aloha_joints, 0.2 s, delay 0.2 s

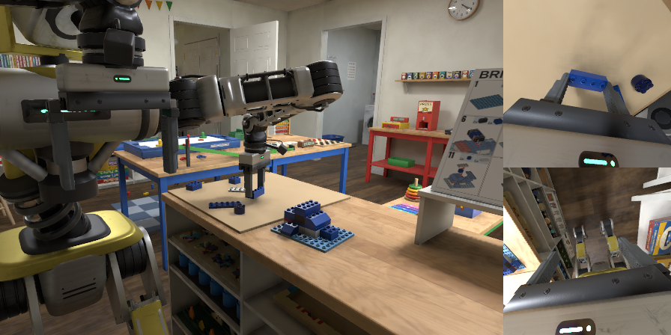R joints 109 11 -78 112 -67 97 -76, 278 20 1049, 0 0 -100, 0 -100 0, 110. L joints 108 55 94 121 -89 -68 24, -69 517 844, 0 0 -100, 34 -94 0, 62. Torso joints 360. Base. Camera 676 -103 1144, -75 61 -23, 63 78 1
[1.882, 0.963, 1.646, 2.113, -1.547, -1.195, 0.414, 0.57, 1.898, 0.197, -1.356, 1.947, -1.166, 1.700, -1.329, 1.00, 0.360, 0.000, 0.000, 0.000]

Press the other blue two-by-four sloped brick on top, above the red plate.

[1.854, 0.721, 1.420, 2.146, -1.727, -1.426, 0.538, 0.48, 1.898, 0.197, -1.356, 1.946, -1.167, 1.700, -1.331, 1.00, 0.359, 0.000, 0.000, 0.000]
